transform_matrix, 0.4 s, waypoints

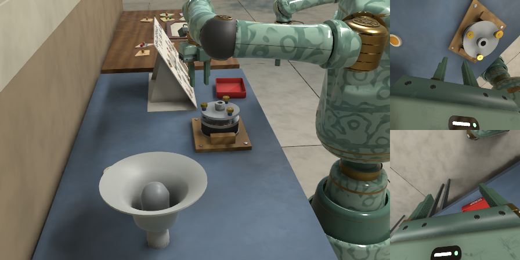R 353 -434 136, 0 0 -100, 0 100 0, 110. L 499 127 226, 0 0 -100, -75 -66 0, 34. Base. Camera 86 1215 688, 32 -82 -47, -93 -36 -1
right matrix: -1.000 -0.004 -0.003 0.353 -0.004 1.000 0.002 -0.434 0.003 0.002 -1.000 0.136; gripper: 0.110
left matrix: 0.661 -0.750 -0.002 0.499 -0.750 -0.661 -0.002 0.127 0.000 0.003 -1.000 0.226; gripper: 0.034
base: 0.000 0.000 0.000

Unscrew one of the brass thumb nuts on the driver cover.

right matrix: -1.000 -0.001 -0.002 0.353 -0.001 1.000 0.004 -0.434 0.002 0.004 -1.000 0.136
left matrix: 0.141 -0.990 0.000 0.509 -0.990 -0.141 -0.011 0.060 0.011 0.001 -1.000 0.170
